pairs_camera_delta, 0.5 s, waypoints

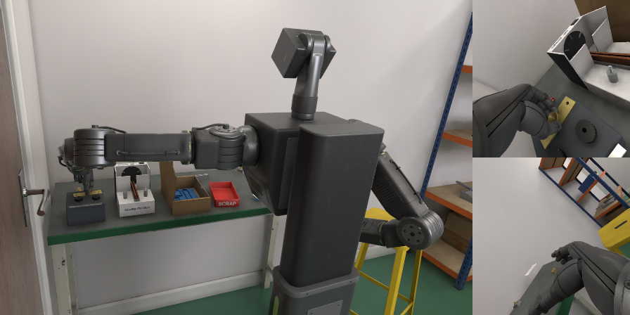R 289 135 1350, -64 -36 68, 77 -20 61, 81, tips 13 -10 103, 18 89 104, 3 90 105, -11 90 102, -24 88 86. L -520 115 1213, -8 93 35, 20 36 -91, 11, tips 13 -27 104, 20 -50 105, 4 -52 105, -9 -36 47, -18 -35 43. Base. Camera 653, 8 -94 -34

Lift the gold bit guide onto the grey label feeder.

R: position x=-1 y=+0 z=+0 rotation rx=+0.1 ry=+0.0 rz=+0.0 index index_x=+0 index_y=+0 index_z=+0 ring ring_x=+0 ring_y=+0 ring_z=+0 | L: position x=+0 y=+2 z=+1 rotation rx=-0.2 ry=+0.0 rz=-0.1 grip=+5 thumb thumb_x=+0 thumb_y=+3 thumb_z=+0 index index_x=+0 index_y=-3 index_z=+0 middle middle_x=+0 middle_y=-2 middle_z=+0 ring ring_x=+0 ring_y=+1 ring_z=+0 little little_x=+0 little_y=+0 little_z=+0 | base forward=+0 left=+0 turn_left=+0.0
